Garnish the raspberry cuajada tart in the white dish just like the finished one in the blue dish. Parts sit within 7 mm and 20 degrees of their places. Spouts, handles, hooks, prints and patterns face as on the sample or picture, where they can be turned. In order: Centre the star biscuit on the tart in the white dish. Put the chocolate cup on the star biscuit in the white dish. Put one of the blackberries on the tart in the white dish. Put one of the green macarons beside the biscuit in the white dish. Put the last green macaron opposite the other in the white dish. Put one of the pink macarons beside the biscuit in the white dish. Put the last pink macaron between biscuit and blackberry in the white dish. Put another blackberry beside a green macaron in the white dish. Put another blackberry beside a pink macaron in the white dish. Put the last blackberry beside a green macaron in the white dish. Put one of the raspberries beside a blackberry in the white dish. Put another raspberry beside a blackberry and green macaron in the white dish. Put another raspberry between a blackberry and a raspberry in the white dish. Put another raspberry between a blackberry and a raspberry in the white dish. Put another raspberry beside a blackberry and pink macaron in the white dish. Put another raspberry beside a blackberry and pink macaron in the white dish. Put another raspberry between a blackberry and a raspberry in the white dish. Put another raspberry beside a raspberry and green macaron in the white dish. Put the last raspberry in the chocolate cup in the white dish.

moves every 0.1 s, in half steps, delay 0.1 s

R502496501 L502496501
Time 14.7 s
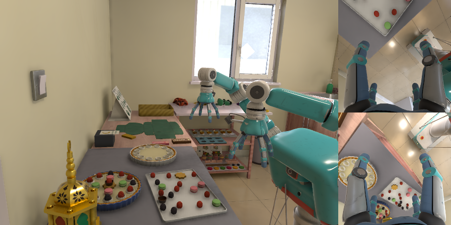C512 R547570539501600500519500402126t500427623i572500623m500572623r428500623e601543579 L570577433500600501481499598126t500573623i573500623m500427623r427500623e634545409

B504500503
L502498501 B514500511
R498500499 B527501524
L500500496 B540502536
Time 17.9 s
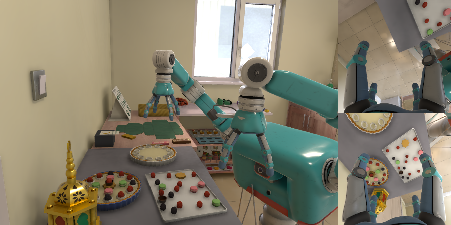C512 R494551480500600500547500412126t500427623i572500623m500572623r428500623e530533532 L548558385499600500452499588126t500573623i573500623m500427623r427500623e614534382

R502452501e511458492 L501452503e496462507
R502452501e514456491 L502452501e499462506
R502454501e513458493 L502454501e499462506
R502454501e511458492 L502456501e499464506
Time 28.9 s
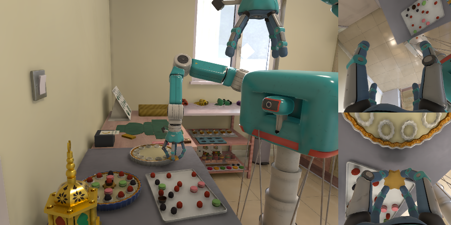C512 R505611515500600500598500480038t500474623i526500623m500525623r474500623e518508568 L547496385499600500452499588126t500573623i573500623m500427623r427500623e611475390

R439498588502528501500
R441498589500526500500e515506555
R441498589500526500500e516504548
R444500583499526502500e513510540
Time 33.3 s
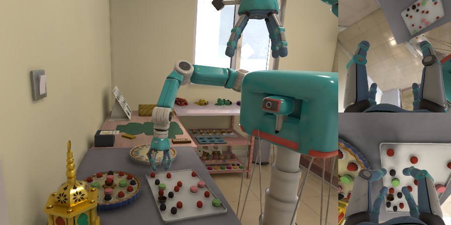C512 R492609474496600496588501452051t500468623i532500624m500532624r468500624e518517530 L547496385499600500452499588126t500573623i573500623m500427623r427500623e611475390

R518502399499498502500
R515508404499498502500
R513518421
R511526443
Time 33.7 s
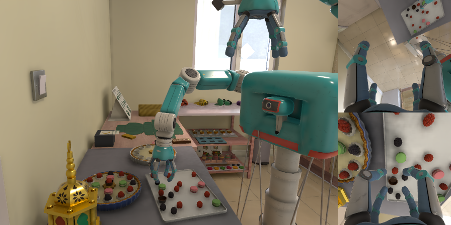C512 R495611453495600495589502454051t500468623i532500624m500532624r468500624e525527513 L547496385499600500452499588126t500573623i573500623m500427623r427500623e611476391

R506526467
R503520486
R502512496
hold
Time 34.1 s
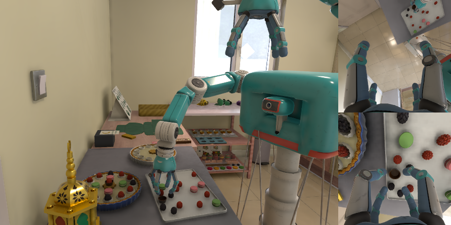C512 R496616446495600495589502454051t500468623i532500624m500532624r468500624e529534508 L547496385499600500452499588126t500573623i573500623m500427623r427500623e611476391

hold
hold
R500516500t500505500i495500500m500494500r505500500
R499532497t500506500i494500500r506500500
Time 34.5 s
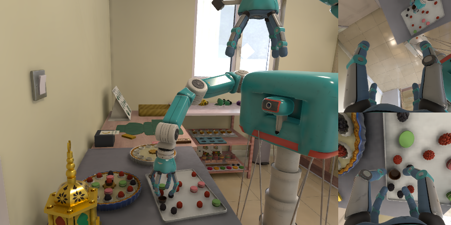C512 R496617446495600495589502454050t500469623i532500624m500532624r468500624e529535507 L547496385499600500452499588126t500573623i573500623m500427623r427500623e611476391

R502534496t500506500i494500500m500493500
R501522498t500506500i494500500m500493500r506500500
R502512501t500506500i494500500m500493500r506500500
Rt500506500i494500500m500493500r506500500
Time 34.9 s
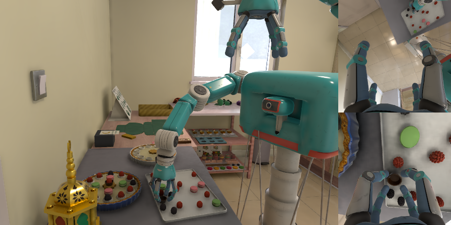C512 R496624446495600495589502454035t500476623i525500624m500525624r475500624e532541505 L547496385499600500452499588126t500573623i573500623m500427623r427500623e611476391

Rt500506499i494500499m500493499r506500499
Rt500500499i494500499m500498499r502500499
Rt500503499i496500499m500494498r504500499
Rt500506498i494500498m500491497r507500498
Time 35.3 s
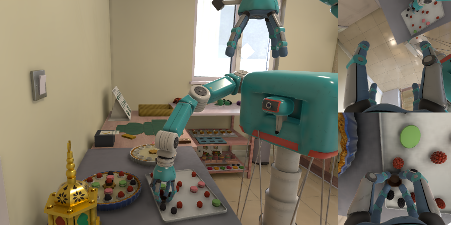C512 R496624446495600495589502454031t500478624i521500624m500522624r478500624e532541505 L547496385499600500452499588126t500573623i573500623m500427623r427500623e611476391

R499496502r507500497
R499492502m500492497
R502484501t500505498
R501472503r506500498e492472507
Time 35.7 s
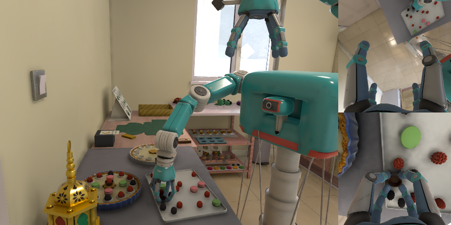C512 R496624446495600495589502454029t500479624i520500624m500521624r479500623e532540506 L547496385499600500452499588126t500573623i573500623m500427623r427500623e611476391

R500456513e478452520
R497444528e466438536
R493444557500502500500e453430561
R488452584500504500500e451428583
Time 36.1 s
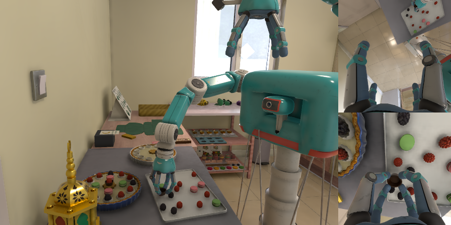C512 R495614450495600495588502453029t500479624i520500624m500521624r479500623e525527514 L548496385499600500452499588126t500573623i573500623m500427623r427500623e611475390

R486464601501508498500e457436588
R488478606501510498500e468450589
R487486608501510498500e475460588
R484492609501512498500e482466583
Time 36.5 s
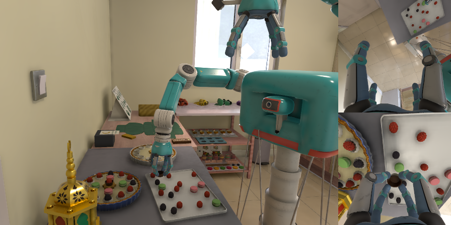C512 R492608472495600495585502448029t500479624i520500624m500521624r479500623e517515533 L548496385499600501452499588126t500573623i573500623m500427623r427500623e611476390

R484494609501514498500
R485496607501514498500
R484498609501514498500
R484498609503514499500e503482578
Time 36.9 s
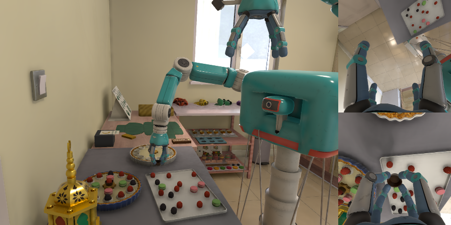C512 R489608495495600496580501439029t500479624i520500624m500521624r479500623e516510552 L547496385499600500452499588126t500573623i573500623m500427623r427500623e611475390

R484498609503514499500e508480576
R485496607501514498500e510490577
R484496611501514498500e514490577
R484498609501512498500e518504583
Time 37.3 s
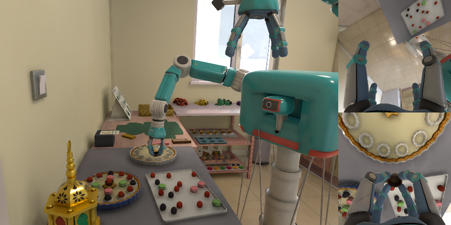C512 R486608519496600498573501431029t500479624i520500624m500521624r479500623e518507569 L548496385499600501452499588126t500573623i573500623m500427623r427500623e611476390

R485498604501508498500e521514585
R485502603502506501500e523508573
R487506588502504501500
R490514567500502500500
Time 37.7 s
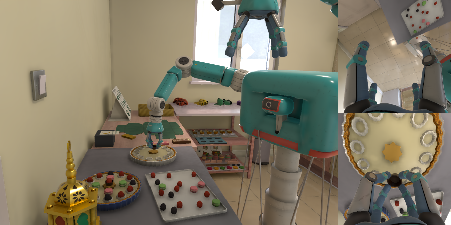C512 R483608541496600498568501427029t500479624i520500624m500521624r479500623e523509585 L547495385499600500452499588126t500573623i573500623m500427623r427500623e611475390

R496518543500502500500
R498518521
R499510506
hold
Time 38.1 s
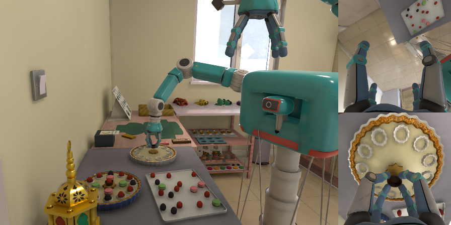C512 R482612550497600499568501426029t500479624i520500624m500521624r479500623e524511587 L547496385499600500452499588126t500573623i573500623m500427623r427500623e611475390

hold
hold
R502506501i494499497m499493497r506499498
R503514499
R503514499
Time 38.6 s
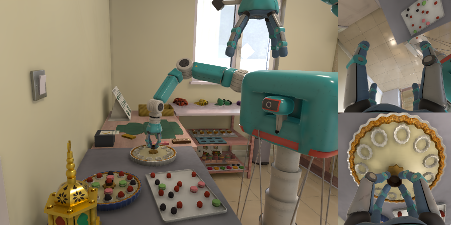C512 R482614550496600499567501426029t500479624i520500623m500521624r479500623e523512587 L548496385499600500452499588126t500573623i573500623m500427623r427500623e611475390

R500508500
R502504501
R502500501
hold
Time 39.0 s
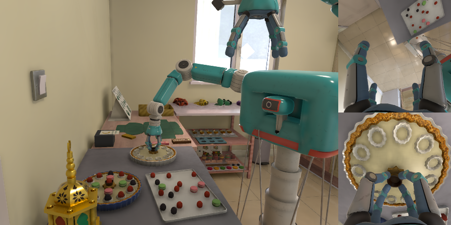C512 R482616549496600499567501426029t500479624i520500623m500521624r478500623e523513586 L547496385499600500452499588126t500573623i573500623m500427623r427500623e611475390

hold
R502496501t500504498i496499498m499494498r505499498
R502494501t500501500i499500500m500498500r502500500
Rt500499500i501500500m500501500r499500500
Rt500498500i502500500m500502500r498500500
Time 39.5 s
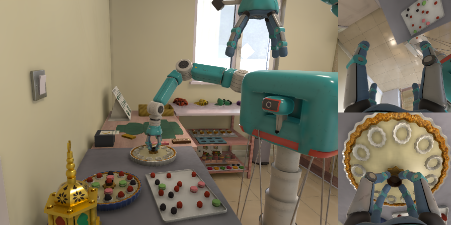C512 R482616549496600499568501426031t500478624i521500623m500522624r478500624e523513586 L547496385499600500452499588126t500573623i573500623m500427623r427500623e611475390

R502494501t500497500i503500500m500503500r496500500
R502488501t500496500i504500500m500504500r495500500
R502480501t500495500i505500500m500505500
R501474498m500504499r497500499
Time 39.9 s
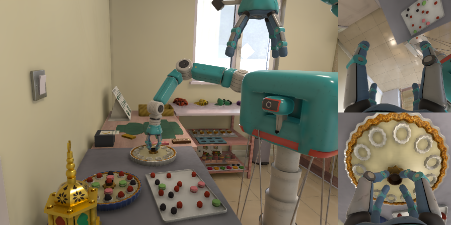C512 R482614549496600499567501426039t500474624i525500623m500526624r473500624e523512587 L547496385499600500452499588126t500573623i573500623m500427623r427500623e611475390

R504468484t500498499i503500500m500502499
R505462464500498500500e497480485
R509468439500494500500e489480465
R513478417500490500500
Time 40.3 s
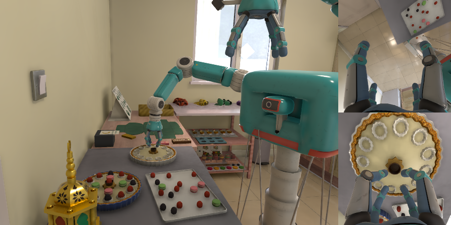C512 R483607542496600498569501428042t500472623i527500623m500528623r472500623e523508584 L548496385499600500452499588126t500573623i573500623m500427623r427500623e611475390

R515486404501484498500
R514490399501478498500
R514496399501474498500
R515498397501472498500e481510418
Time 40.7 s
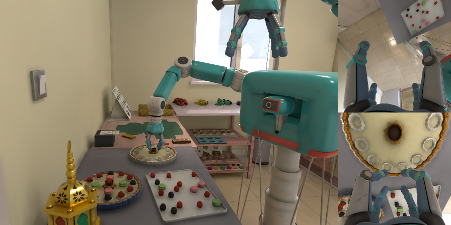C512 R485606520498600499579501439043t500472623i527500623m500528623r472500623e518509570 L547496385499600500452499588126t500573623i573500623m500427623r427500623e611475390

R514498399501472498500
R514496399500472500500
R515500400500472500500
R515504400503474499500e499524414
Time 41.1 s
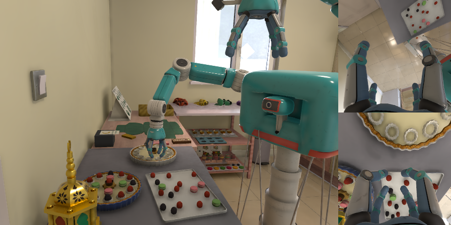C512 R487606498499600499590501457043t500472623i527500623m500528623r472500623e515513553 L547496385499600500452499588126t500573623i573500623m500427623r427500623e611476390

R514514404503480499500e505528412
R512522412500484500500e507536420
R510530433500490500500e510542437
R509536457500494500500e509540455
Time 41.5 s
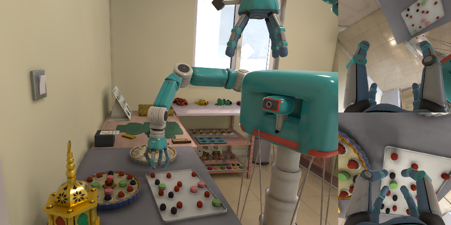C512 R489611479500600501595500469043t500472623i527500623m500528623r472500623e516521535 L548496385499600501452499588126t500573623i573500623m500427623r427500623e611476390

R506530476e507530474
R502522492e505516487
Re502508496
R500500500
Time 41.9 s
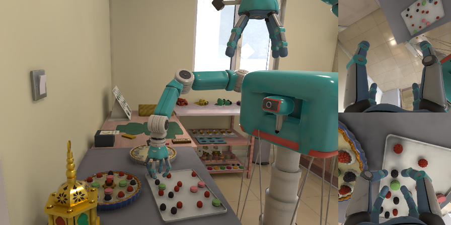C512 R490616476500600500595500470043t500472623i527500623m500528623r472500623e517525531 L547496385499600500452499588126t500573623i573500623m500427623r427500623e611475390

R502498501
hold
R502500501t500504500i495500500m500496500r504500500
R501516503t500505500m500495500
R501532503i495500500m500495500r504500500
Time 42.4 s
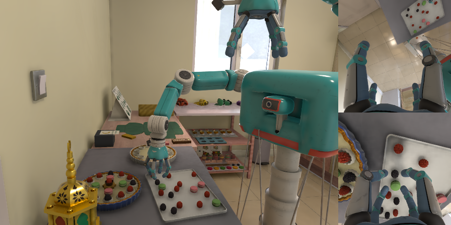C512 R490617476500600500595500470039t500474623i526500623m500527623r473500623e517527531 L547496385499600500452499588126t500573623i573500623m500427623r427500623e611475390

R500534500t500505500i494500500m500495500r504500500
R500524500t500505500i495500500m500495500r504500500
R502510501i494500500m500495500r504500500
Rt500505500i494500500m500495500r505500500
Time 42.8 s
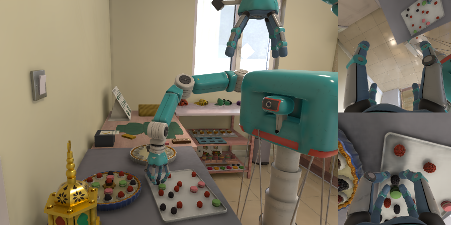C512 R490624476500600500595500470028t500480623i520500623m500521623r478500623e518531530 L547496385499600500452499588126t500573623i573500623m500427623r427500623e611475390

Rt500505500i494500500m500494500r505500500
Ri494500500m500494500r505500500
Rt500505500i494500499m500494499r505500500
Rt500499500i499500499m500499499r505500500
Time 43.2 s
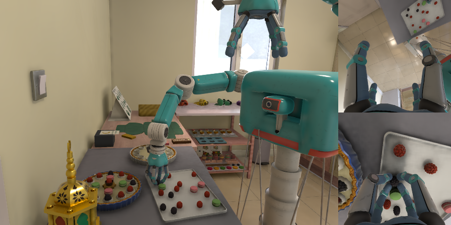C512 R490624476500600500595500470019t500484623i515500624m500516624r483500623e518531530 L547496385499600500452499588126t500573623i573500623m500427623r427500623e611475390

Rt500503498i494500497m500494497r504500498
Ri493500497m500493497r505500497
R502496501t500504498i493500497r504500497
R502492501
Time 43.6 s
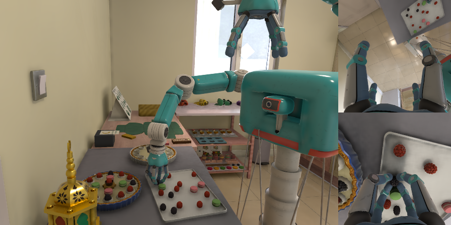C512 R490624476500600500595500470017t500485623i514500624m500515623r484500623e518531530 L547496385499600500452499588126t500573623i573500623m500427623r427500623e611475390

R502482501
R501472503
R501458516
R499446533500502500500e489450535
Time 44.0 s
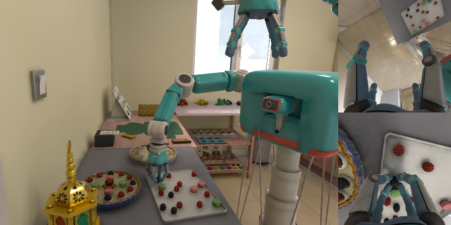C512 R490620477500600500595500470017t500485623i514500624m500515623r484500623e517527533 L547496385499600500452499588126t500573623i573500623m500427623r427500623e611475390

R498448562500508500500e487442556
R495458588500512500500e489448582
R495470605500518500500e493456593
R496480608498522499500e498466591
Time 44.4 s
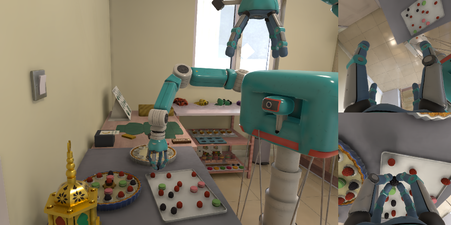C512 R489611492499600500593501464017t500485623i514500624m500515623r484500623e515516548 L547496385499600500452499588126t500573623i573500623m500427623r427500623e611475390

R494488612500528500500e503474589
R494494612500530500500e508482585
R496496613501532498500e513484583
R494498612501532498500e518486579
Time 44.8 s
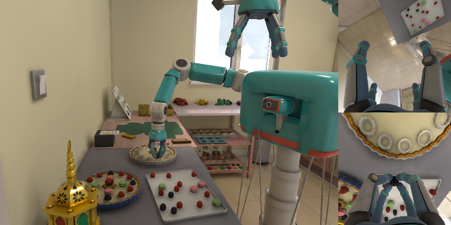C512 R488609516499600500583500445017t500485623i514500624m500515623r484500623e517510568 L547496385500600500452499588126t500573623i573500623m500427623r427500623e611475390

R494498612500532500500e522490579
R494496612500532500500e527492579
R494496612500530500500e529492571
R495498610502528501500e532494568
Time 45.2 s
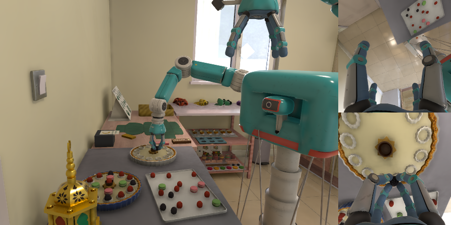C512 R487609540500600500568500426017t500485623i514500624m500515623r484500623e523508585 L547496385499600500452499588126t500573623i573500623m500427623r427500623e611475390

R496498608502522501500e537508573
R495498605500518500500
R495500592500512500500
R497502572500506500500
